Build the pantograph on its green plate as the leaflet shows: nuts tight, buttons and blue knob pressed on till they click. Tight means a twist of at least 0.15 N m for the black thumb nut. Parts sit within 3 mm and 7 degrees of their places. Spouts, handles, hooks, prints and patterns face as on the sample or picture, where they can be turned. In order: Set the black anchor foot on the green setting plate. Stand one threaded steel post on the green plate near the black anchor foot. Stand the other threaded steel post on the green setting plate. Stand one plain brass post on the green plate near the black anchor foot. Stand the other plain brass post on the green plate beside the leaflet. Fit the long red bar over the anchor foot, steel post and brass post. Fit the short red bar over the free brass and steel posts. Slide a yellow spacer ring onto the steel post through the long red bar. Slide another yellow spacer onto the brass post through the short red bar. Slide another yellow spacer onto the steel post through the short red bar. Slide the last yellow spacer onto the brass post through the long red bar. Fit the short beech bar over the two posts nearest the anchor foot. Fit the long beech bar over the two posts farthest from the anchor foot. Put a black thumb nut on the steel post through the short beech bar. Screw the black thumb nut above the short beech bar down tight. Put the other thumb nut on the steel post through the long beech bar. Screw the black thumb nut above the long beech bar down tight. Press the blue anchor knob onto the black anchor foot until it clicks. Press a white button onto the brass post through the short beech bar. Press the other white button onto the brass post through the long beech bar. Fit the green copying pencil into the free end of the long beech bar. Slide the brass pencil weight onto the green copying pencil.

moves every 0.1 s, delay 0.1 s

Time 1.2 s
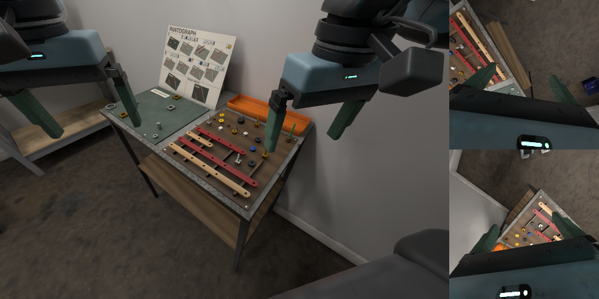C545 R530549299500600500403500475110e605514292 L446545303500600501403500475110e390508252 E486545

hold
B500501497
B501504491
B503509481
B505513471
B507517462
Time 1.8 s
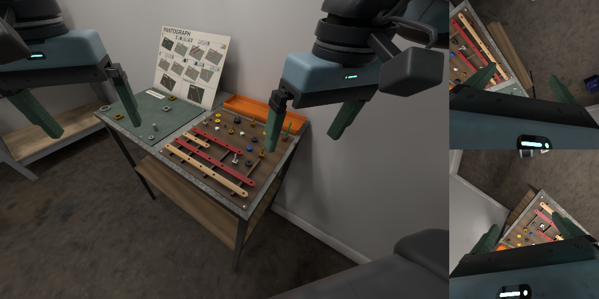C545 R530549299499600500403500475110e604514294 L446545303500600501403500475110e390508250 E486545

B508521454
B509524446
B511527439
B512529434
B513532428
